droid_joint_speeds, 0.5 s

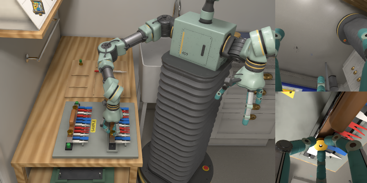R joints 76 25 -91 77 -130 96 76, 566 -145 870, 0 0 -100, -61 79 0, 21, tips 0 -19 144, 16 6 145, -16 10 145. L joints 131 46 -114 75 -112 131 -111, 511 368 1260, 0 0 -100, 0 -100 0, 142, tips 0 82 147, 71 -41 147, -71 -41 147. Torso joints 422. Base. Camera 1352 494 1818, -69 -45 -57, -59 81 7

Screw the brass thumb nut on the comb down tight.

[-0.06, 0.00, 0.10, 0.00, -0.09, 0.07, 0.57, 0.96, 0.000, 0.000, 0.000, -0.001, 0.002, 0.001, -0.004, -0.002, 0.001, 0.00, 0.00, 0.00, 0.00, 0.00, 0.00, 0.00, 0.00, 0.000, 0.000, 0.000, 0.000, 0.000, 0.000, 0.000, 0.000, 0.000, 0.000, 0.000, 0.000, 0.000]
